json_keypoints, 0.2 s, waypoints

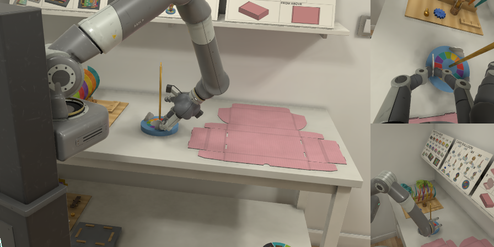R 538 -18 51, -8 68 -73, 92 33 22, 0, tips 0 -10 174, 30 126 156, 0 11 176, -30 126 156. Base. Camera -609 -752 666, 80 45 -41, 50 -86 5
{"arm": {"points": [547.0, -99.9, 138.7, 528.5, -21.5, 49.2, 546.8, -14.8, 53.5], "thumb": [0.0, -9.7, 174.1], "index": [30.3, 126.2, 155.6], "middle": [0.0, 10.9, 175.8], "ring": [-30.3, 125.9, 155.7]}, "base": [0.0, 0.0, 0.000]}

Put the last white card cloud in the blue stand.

{"arm": {"points": [563.3, -93.8, 143.3, 534.7, -22.2, 50.9, 553.4, -15.3, 52.6], "thumb": [0.0, 1.4, 168.4], "index": [30.3, 126.2, 155.5], "middle": [0.0, -3.6, 169.5], "ring": [-30.3, 126.0, 155.6]}, "base": [0.3, 0.0, 0.000]}
